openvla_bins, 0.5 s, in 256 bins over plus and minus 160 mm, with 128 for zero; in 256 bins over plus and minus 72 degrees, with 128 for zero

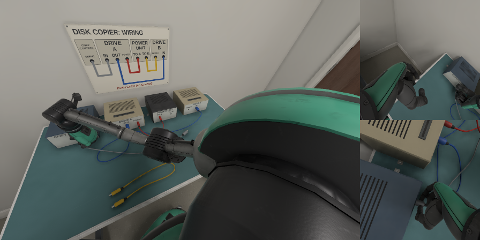R -447 93 541, -74 48 47, 66 37 66, 3, tips 15 34 105, 18 59 108, 6 45 62, -10 43 56, -22 42 51. L -518 159 252, 31 0 95, 93 -20 -31, 15, tips 17 -25 106, 17 -68 108, 6 -43 74, -10 -40 66, -21 -39 59. Base. Head -50 40. Camera 514, 8 -71 -70

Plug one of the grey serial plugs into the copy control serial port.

131 136 122 128 128 128 0 128 128 128 128 128 128 128 128 128 128 128 128 128 128 128 128 128 128 128 128 128 41 128 128 128 128 128 128 128 128 128 128 128 128 128 128 128 128 128 128 128 128
